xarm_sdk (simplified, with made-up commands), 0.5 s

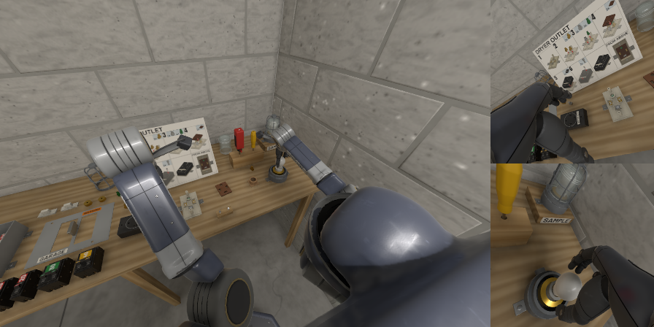R 492 -557 118, -1 0 -100, 46 -89 -1, 63, tips 15 8 124, 24 85 125, 6 86 125, -10 41 64, -21 39 59. L 493 -33 281, 0 0 -100, -100 0 0, 96, tips 15 12 123, 21 -106 124, 4 -106 125, -13 -107 122, -28 -104 102. Base. Camera 100 -53 648, 60 -44 -67, -59 -81 0
right.set_servo_cartesian([492.3, -557.1, 117.9, -179.6, 0.4, 27.4])
right.set_gripper_position(554)
right.move_thumb(15.2, 7.7, 123.8)
right.move_index(24.0, 84.7, 124.9)
right.move_middle(6.0, 85.8, 124.8)
right.move_ring(-9.8, 40.9, 64.4)
right.move_little(-21.3, 39.1, 58.5)
left.set_servo_cartesian([492.6, -33.5, 280.8, 179.9, 0.1, -90.0])
left.set_gripper_position(850)
left.move_thumb(15.1, 12.0, 123.1)
left.move_index(21.1, -105.7, 124.2)
left.move_middle(4.0, -106.2, 125.3)
left.move_ring(-12.5, -106.9, 121.5)
left.move_little(-28.1, -104.4, 102.2)
base.move(0.0, 0.0, 0.0)

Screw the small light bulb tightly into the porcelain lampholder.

right.set_servo_cartesian([492.2, -557.3, 119.0, -179.6, 0.1, 83.9])
right.move_thumb(15.3, 7.8, 123.9)
right.move_index(24.0, 84.8, 124.9)
right.move_middle(6.0, 86.2, 124.8)
right.move_ring(-9.8, 39.8, 66.0)
right.move_little(-21.1, 39.2, 58.7)
left.set_servo_cartesian([492.7, -33.6, 280.8, 179.9, 0.1, -90.0])
